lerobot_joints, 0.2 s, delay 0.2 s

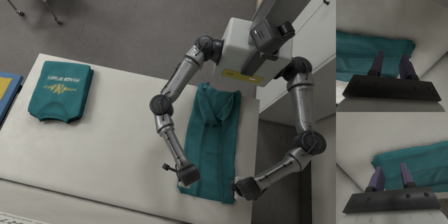R joints 83 24 -77 66 80 -97 -52, 661 -179 80, 0 -1 -100, -100 -3 0, 40. L joints 92 14 -94 62 93 -87 -35, 652 70 78, 1 1 -100, 99 11 1, 40. Torso joints 173. Base. Camera 733 -280 1138, -33 -5 -94, -25 97 3
{"right_j1.pos": 83.5, "right_j2.pos": 24.5, "right_j3.pos": -76.8, "right_j4.pos": 65.6, "right_j5.pos": 79.9, "right_j6.pos": -97.2, "right_j7.pos": -51.9, "right_grip.pos": 43, "left_j1.pos": 92.2, "left_j2.pos": 13.6, "left_j3.pos": -94.4, "left_j4.pos": 62.2, "left_j5.pos": 93.1, "left_j6.pos": -87.5, "left_j7.pos": -35.4, "left_grip.pos": 43, "t1.pos": 173.1, "forward.pos": 0.0, "left.pos": 0.0, "turn_left.pos": 0.0}

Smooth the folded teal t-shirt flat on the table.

{"right_j1.pos": 83.5, "right_j2.pos": 24.5, "right_j3.pos": -76.7, "right_j4.pos": 65.7, "right_j5.pos": 79.9, "right_j6.pos": -97.2, "right_j7.pos": -51.9, "right_grip.pos": 43, "left_j1.pos": 92.3, "left_j2.pos": 13.1, "left_j3.pos": -94.6, "left_j4.pos": 64.3, "left_j5.pos": 90.7, "left_j6.pos": -86.4, "left_j7.pos": -15.5, "left_grip.pos": 46, "t1.pos": 173.1, "forward.pos": 0.0, "left.pos": 0.0, "turn_left.pos": 0.0}
